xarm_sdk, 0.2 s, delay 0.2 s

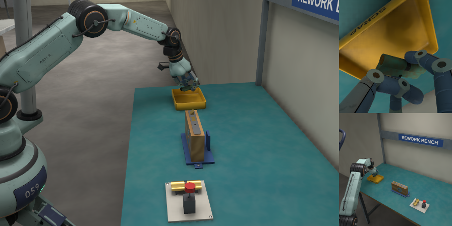R 389 599 68, 22 27 -94, 57 74 35, 36, tips 0 29 102, 22 11 147, -21 13 147. Base. Camera 747 -661 577, -30 85 -43, 95 32 -3
arm.set_servo_cartesian([388.7, 598.8, 67.7, 159.7, 0.3, 142.4])
arm.set_gripper_position(217)
arm.move_thumb(0.0, 28.6, 102.0)
arm.move_index(22.2, 11.3, 147.0)
arm.move_middle(-21.3, 12.8, 147.2)
base.move(0.0, 0.0, 0.0)

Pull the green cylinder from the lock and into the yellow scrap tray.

arm.set_servo_cartesian([388.3, 598.0, 61.8, 159.6, 0.0, 142.4])
arm.set_gripper_position(127)
arm.move_thumb(0.0, 28.5, 101.6)
arm.move_index(11.2, 10.4, 143.3)
arm.move_middle(-10.0, 11.9, 143.4)
base.move(0.1, 0.1, 0.0)
